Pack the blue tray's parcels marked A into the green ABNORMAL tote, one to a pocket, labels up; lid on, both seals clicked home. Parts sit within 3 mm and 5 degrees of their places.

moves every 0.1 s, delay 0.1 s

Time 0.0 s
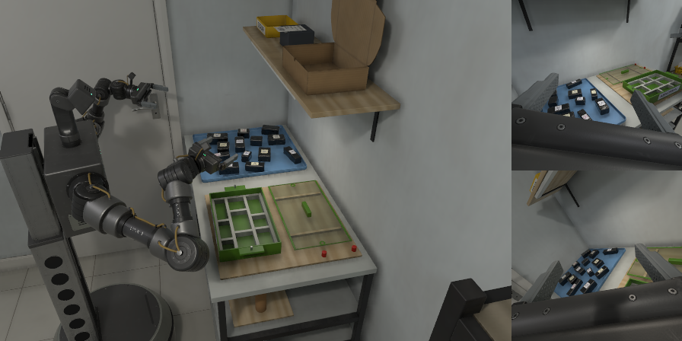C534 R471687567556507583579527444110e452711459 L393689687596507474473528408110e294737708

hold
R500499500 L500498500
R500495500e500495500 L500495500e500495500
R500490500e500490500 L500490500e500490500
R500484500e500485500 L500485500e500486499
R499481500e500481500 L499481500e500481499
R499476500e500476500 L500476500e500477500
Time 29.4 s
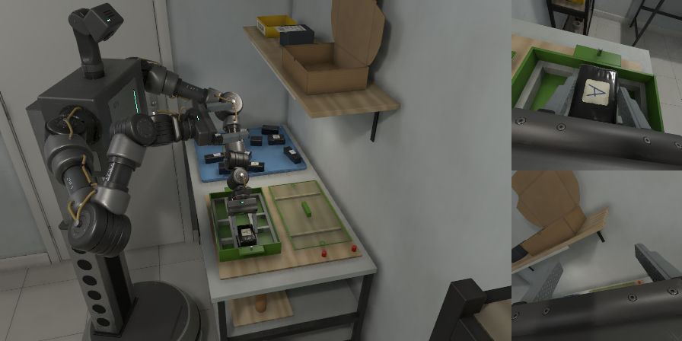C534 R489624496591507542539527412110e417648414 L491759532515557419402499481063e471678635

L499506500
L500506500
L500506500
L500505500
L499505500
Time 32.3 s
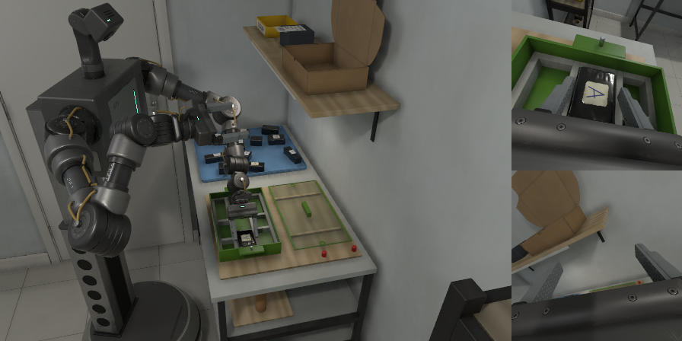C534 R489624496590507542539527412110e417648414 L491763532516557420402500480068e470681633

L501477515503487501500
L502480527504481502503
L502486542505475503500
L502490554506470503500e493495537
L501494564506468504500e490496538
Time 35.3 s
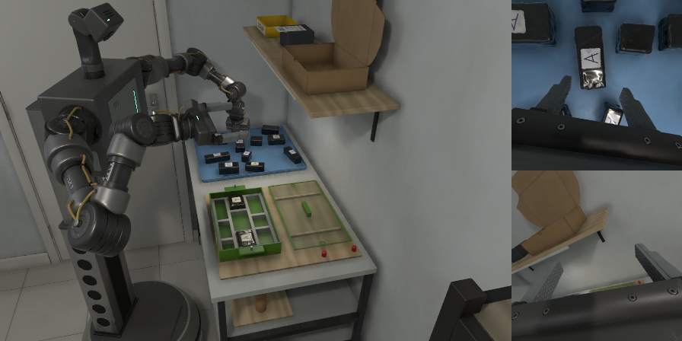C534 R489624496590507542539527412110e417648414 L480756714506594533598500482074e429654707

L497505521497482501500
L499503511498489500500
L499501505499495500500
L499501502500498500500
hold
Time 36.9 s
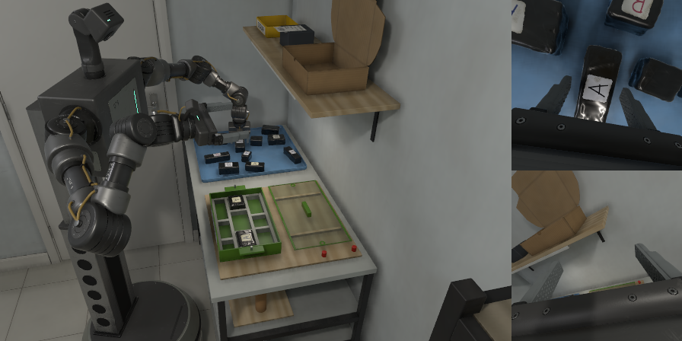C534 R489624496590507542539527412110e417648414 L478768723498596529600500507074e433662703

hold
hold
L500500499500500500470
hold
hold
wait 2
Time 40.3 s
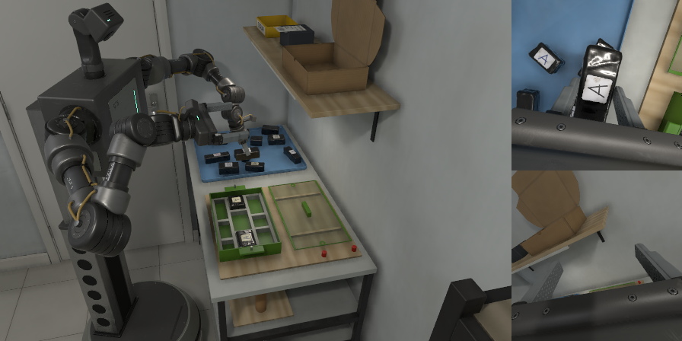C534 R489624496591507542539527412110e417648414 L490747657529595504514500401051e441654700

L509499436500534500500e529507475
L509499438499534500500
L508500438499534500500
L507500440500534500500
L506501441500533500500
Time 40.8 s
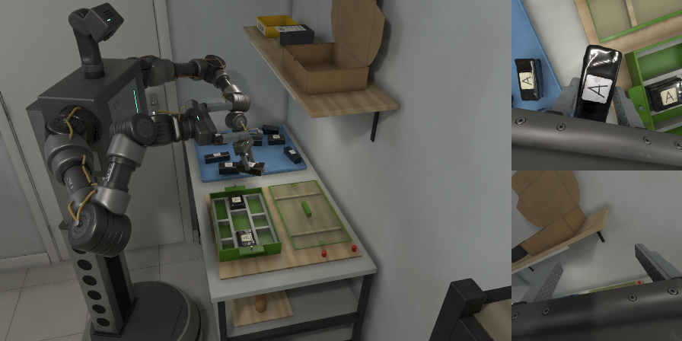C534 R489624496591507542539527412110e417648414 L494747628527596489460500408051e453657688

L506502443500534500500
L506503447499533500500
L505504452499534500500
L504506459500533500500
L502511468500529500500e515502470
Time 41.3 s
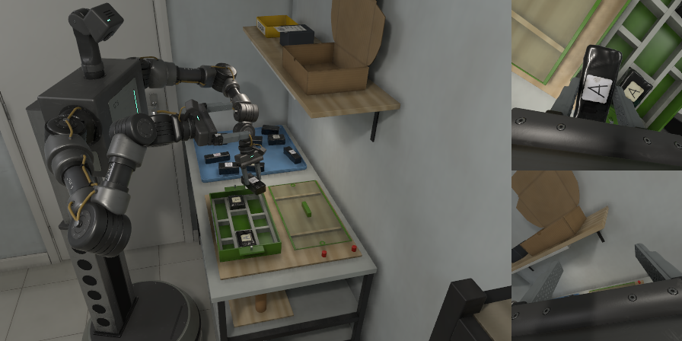C534 R489624496591507542539527412110e417648414 L497749600516596476416500446051e466660671

L501515476500524500500e511505474
L500519487500515500500e505507484
L500519494500509500500
L500516499
L500510500
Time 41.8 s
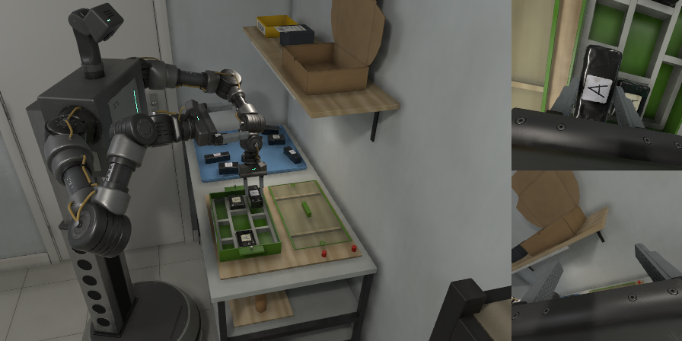C534 R489624496591507542539527412110e417648414 L498756589506596472402500480051e470663659

L499505500
L499502500
hold
hold
hold
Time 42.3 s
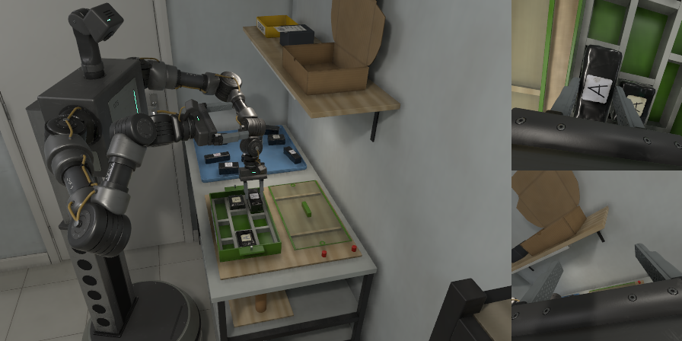C534 R489624496590507542539527412110e417648414 L498759589506596472402500481051e470665658

L500500501
L501501500
L501503500
L501505500
L500505500
L500505500
L500505500
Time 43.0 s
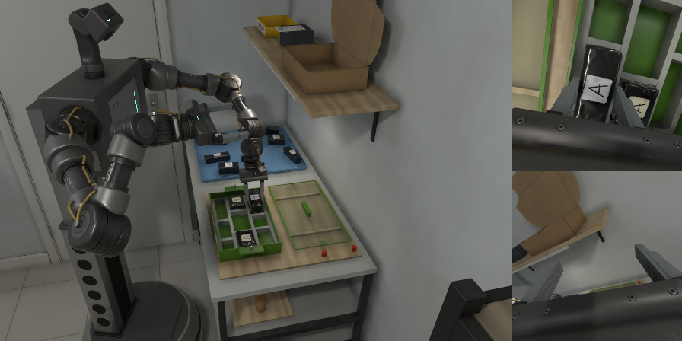C534 R489624496591507542539527412110e417648414 L499761589505596472402500481051e470666658

L500505500
L500505500
L500505500
L500505500
L500505500
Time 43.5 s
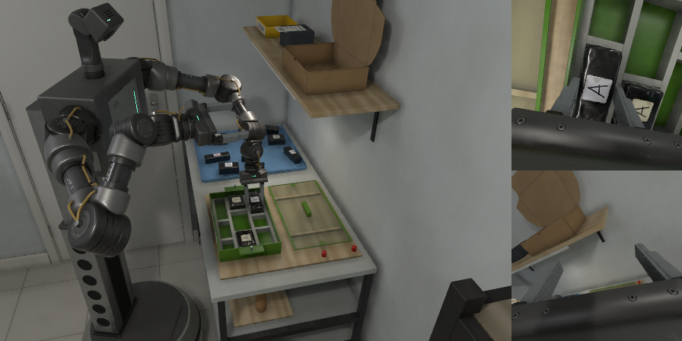C534 R489624496591507542539527412110e417648414 L499764589506596472402500481051e470668657

L500505500
L500505500
L500503500
hold
hold
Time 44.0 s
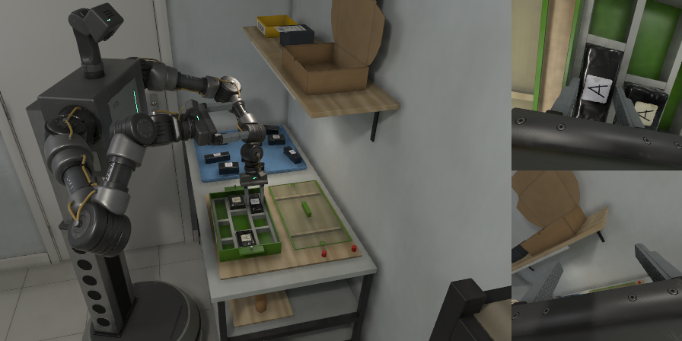C534 R489624496590507542539527412110e417648414 L499766589506596471402500481051e469669656

L499502501500500500510
L499502501500500500505
hold
hold
hold
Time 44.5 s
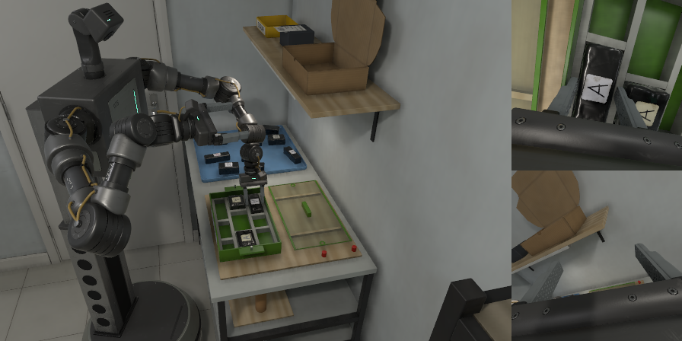C534 R489624496590507542539527412110e417648414 L499767589506596471402500480056e469670657

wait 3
L500495500
L500490500
L501482504500497500500
L501476509500493500503
L500474522500487500500
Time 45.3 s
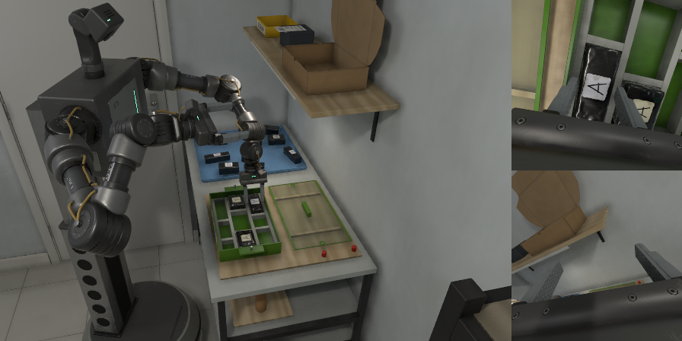C534 R489624496590507542539527412110e417648414 L499763590506596472402500479056e469667658

L499477535500481501504
L499483551500475501500
L500488563500471500500
L499494569500470500500
L498496570500471500500
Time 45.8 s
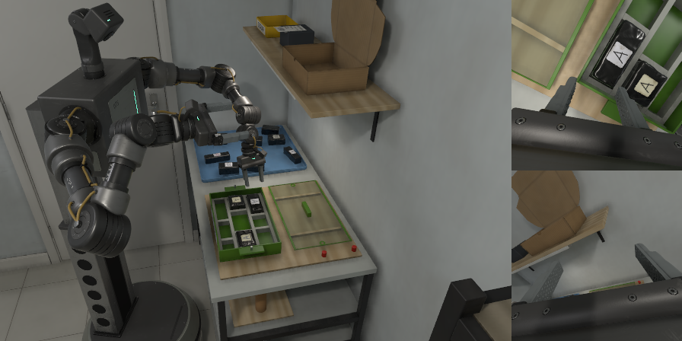C534 R489624496590507542539527412110e417649414 L499753610516596476416500446060e462661676

L498499571500471500500e466490541
L499501571500471500503
L499504571500471500500
L499506567500471500500
L499509560501472500500
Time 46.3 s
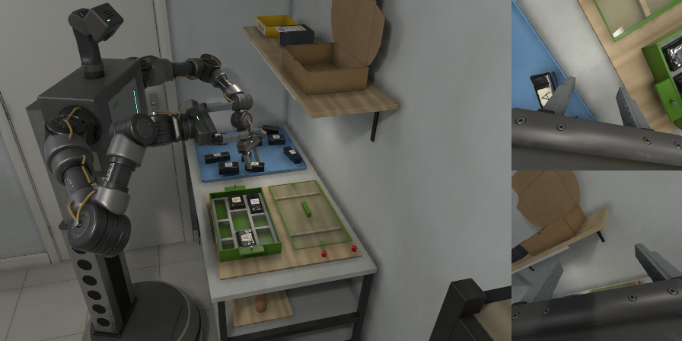C534 R489624496590507542539527412110e417649414 L498753645526596486453500412063e444657696

L500510548501475500500
L500509531500482500500
L501507518500488500500
L500504507
L500501502
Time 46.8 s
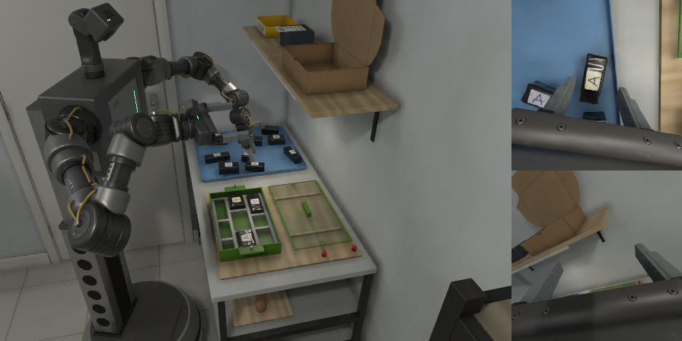C534 R489624496590507542539527412110e417648414 L498757667529596497490500400063e436658702

hold
hold
L500504499
L501509499
L502516500
L502520500
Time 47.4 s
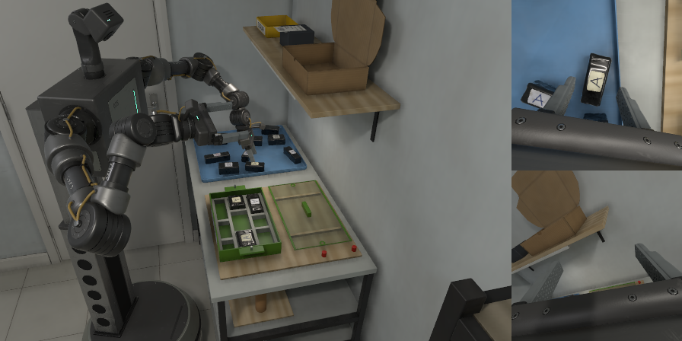C534 R489624496590507542539527412110e417648414 L498759667529596497490500400063e437659702

L501521500
L501518500
L501512500
L501507500
hold
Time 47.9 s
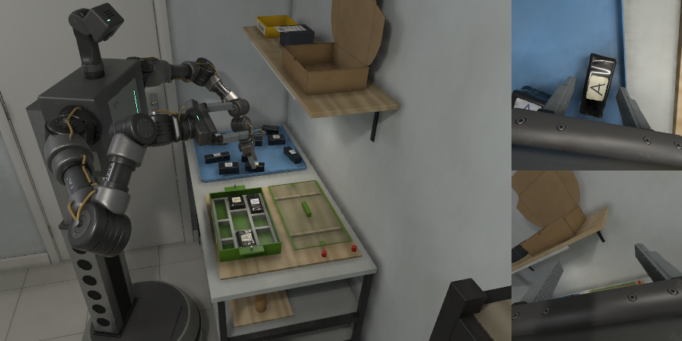C534 R489624496590507542539527412110e417648414 L498768668529596497490500400063e438663699

hold
hold
L500500500500500499469
hold
hold
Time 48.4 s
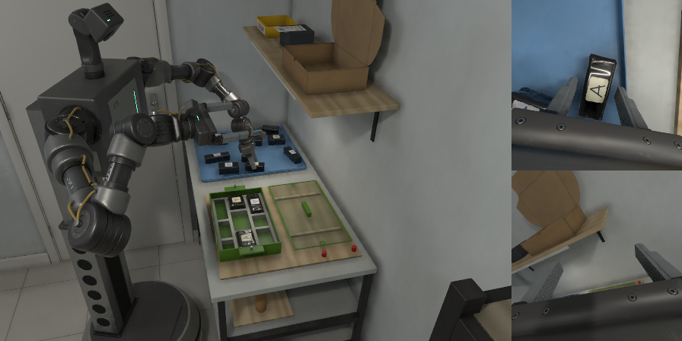C534 R489624496590507542539527412110e417648414 L499769667529596497490500400050e438664699

hold
hold
hold
L499500500500500500492
hold
hold
L500500500
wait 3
L500495500
L500490500e502490502
L500479497500502500500e501485504
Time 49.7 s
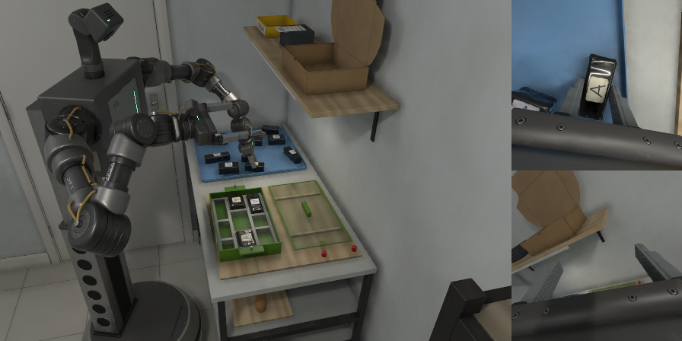C534 R489624496590507542539527412110e417648414 L498768667529596497490500400039e438664699

L499471492500504500500e498484506
L496464481500508500500
L492464468500513501500
L489468451500518501500
L486475440500520500500
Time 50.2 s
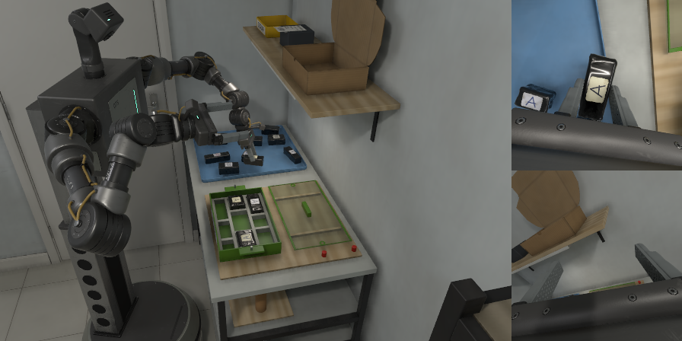C534 R489624496591507542539527412110e417648414 L497754660529596494479500402039e438656701

L484482432500521500500
L484487429500521500500
L483490428500520501500e536504467
L483493428500519501500e538504462
L483495428500519500500e537507457
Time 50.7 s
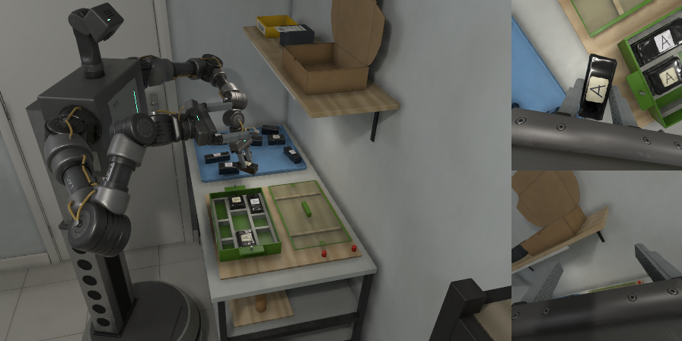C534 R489624496591507542539527412110e417648414 L489745627525596485447500415039e450657691

L482496429500518500500e536507451
L482498429500518500500
L483499429499519501500
L482502429499519501500
L482503430500519500500
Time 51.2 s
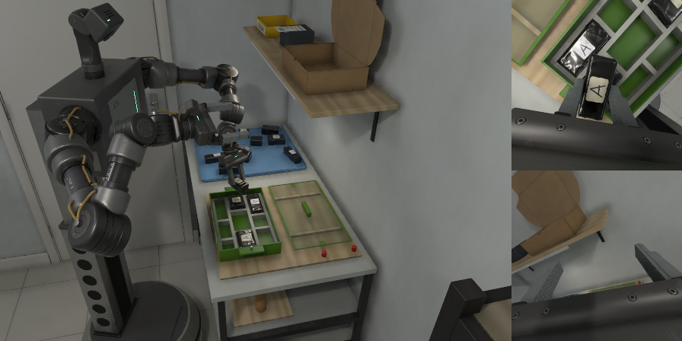C534 R489624496591507542539527412110e417648414 L481744591518596477422500437039e468661666

L482507431500520500500
L483511433500521500500
L485518442499520500500e505513447
L488522455499517500500
L492526472499513500500
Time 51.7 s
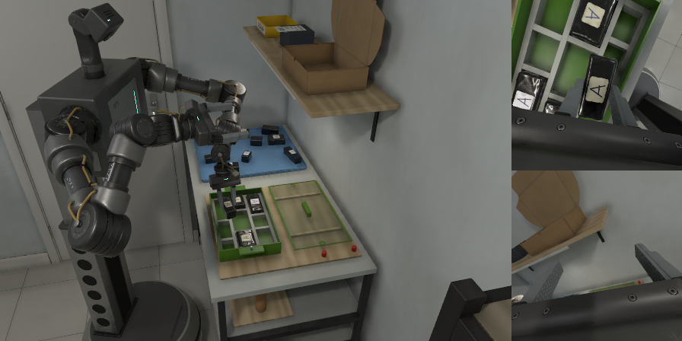C534 R489624496591507542539527412110e417648414 L472748557509596473405500468039e476667635

L496524487499508500500
L498519497
L499512500
L500505501
hold
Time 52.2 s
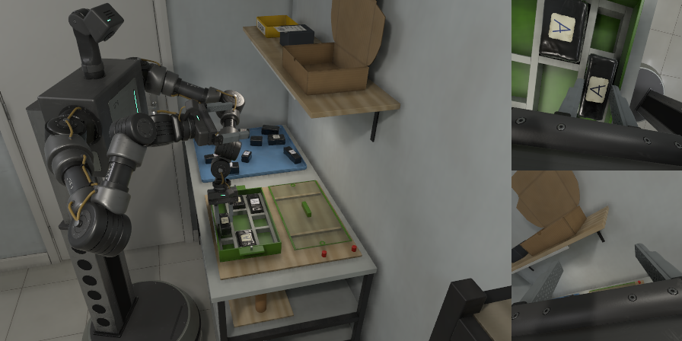C534 R489624496590507542539527412110e417648414 L470759549505596471402499480039e474673628

L500500500
hold
hold
L500500501
L499502501500500499500
L499503501
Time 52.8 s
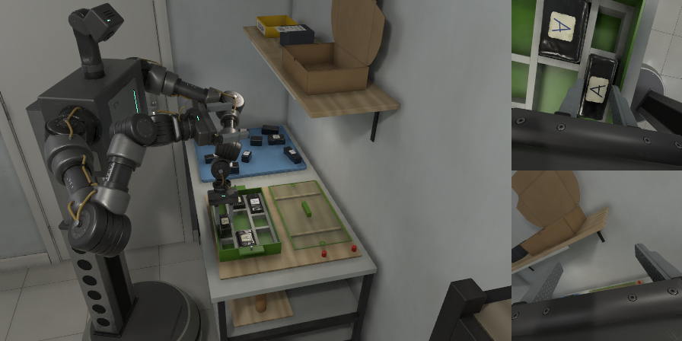C534 R489624496590507542539527412110e417648414 L470759549505596471402499480039e474674628

L499505500
L500505500
L500506500
L500505501
L500505501
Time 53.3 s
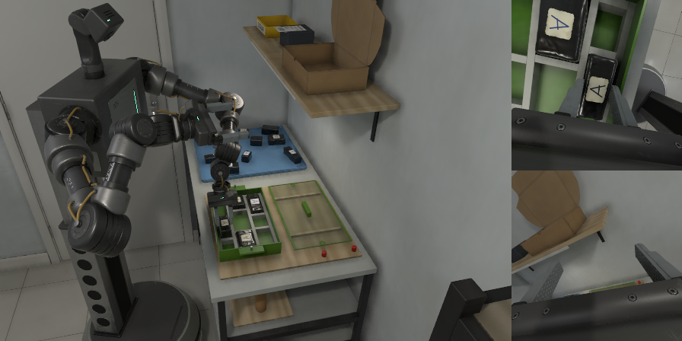C534 R489624496591507542539527412110e417648414 L470762549506596471402500480039e473675628

L500505500
L500506500
L500506500
L500505500
L500505500
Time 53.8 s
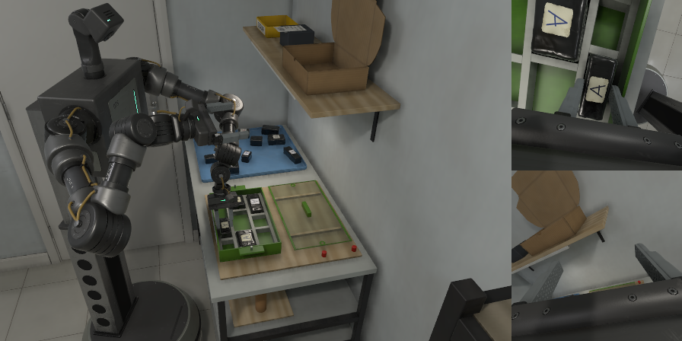C534 R489624496590507542539527412110e417648414 L470765550506596471402500480039e472677628

L500505500
L500504500
L500500500
hold
hold
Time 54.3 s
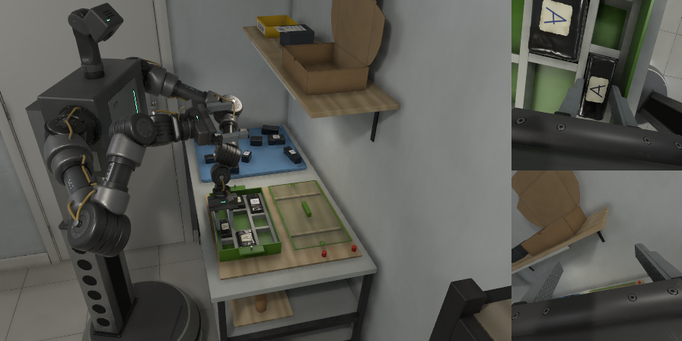C534 R489624496591507542539527412110e417648414 L470766550506596471402500480039e472678627

hold
hold
hold
L500500500500500500510
L500500500500500500505
hold
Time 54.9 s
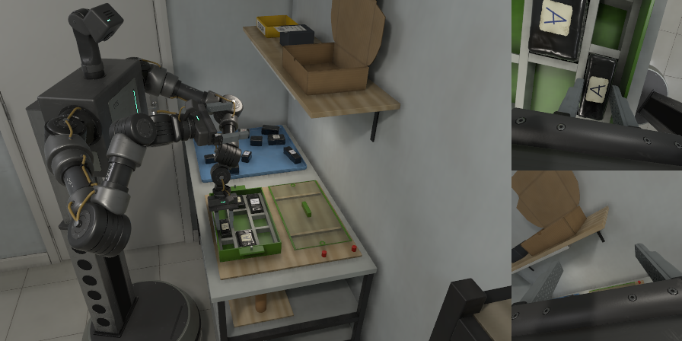C534 R489624496591507542539527412110e417648414 L470766550506596471402500480047e472678627

hold
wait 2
L500495500
L500490501
L501482503500497500500
L501477507500492500505
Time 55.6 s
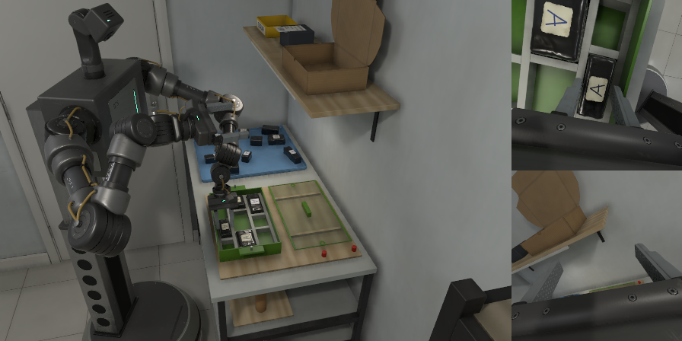C534 R489624496590507542539527412110e417648414 L470764550506595471402500480044e472677628

L503474516500484500500
L505476527499477500508
L508480540499471499500
L508485550499468499503
L510489559499466499500
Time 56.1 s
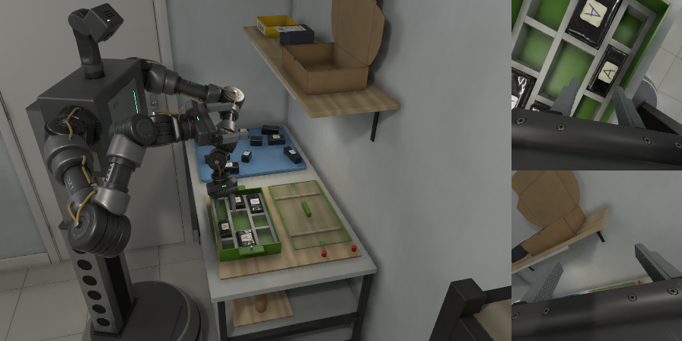C534 R489624496590507542539527412110e417649414 L472753560515595473412500452052e474672637

L510492564499466499503
L511494568499466499500
L511495569500466499503e487488546
L511496572500466499500e484486545
L510497573500466498500e481486545
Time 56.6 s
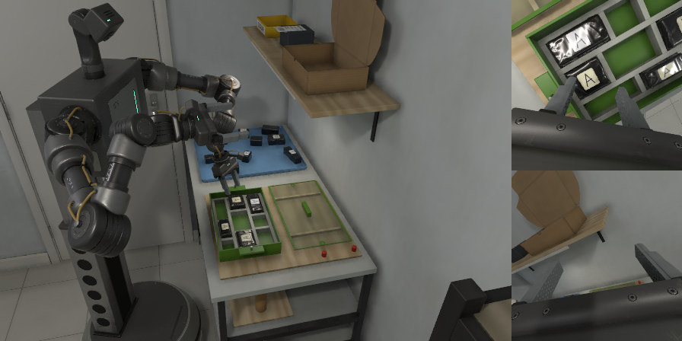C534 R489624496590507542539527412110e417649414 L477749592530594485455500411061e468668661

L510499573500466498500
L510500575500465498500
L509501574501466499500
L509501574501466499500
L509502572501466499500
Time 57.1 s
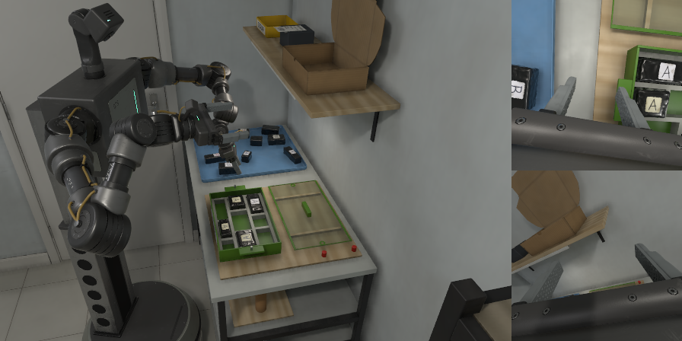C534 R489624496590507542539527412110e417649414 L482748630536593505514500401061e456662684

L509503573501466498500
L508505571501466498500e478490523
L507506569501466498500
L506508563501466499500
L505510558502467499500
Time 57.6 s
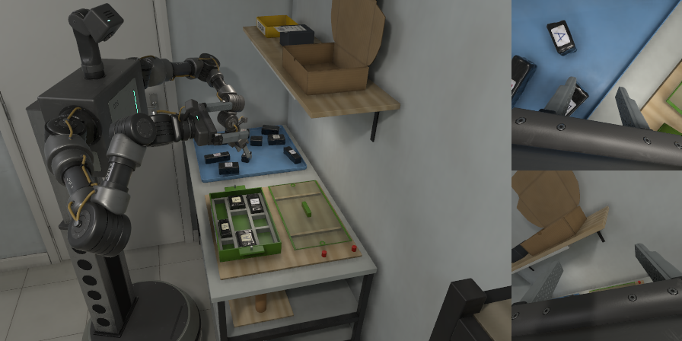C534 R489624496590507542539527412110e417648414 L486750666528592526567500426061e443657697

L504512549502469499500
L503512537502473499500
L502509524501481499500
L500507513501488500500
L499504506500494500500
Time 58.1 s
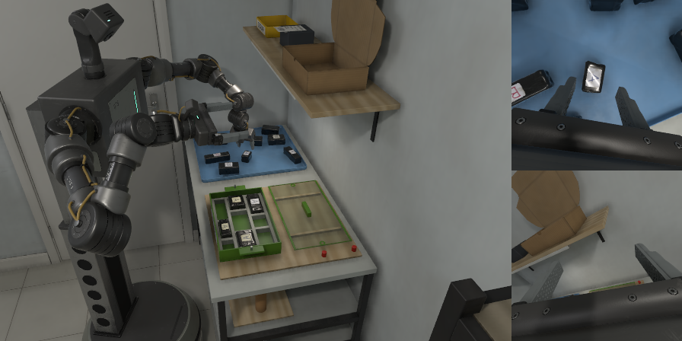C534 R489624496590507542539527412110e417648414 L488755689513591538595500467061e442659698

L500501501500498500500
hold
hold
hold
L500504500
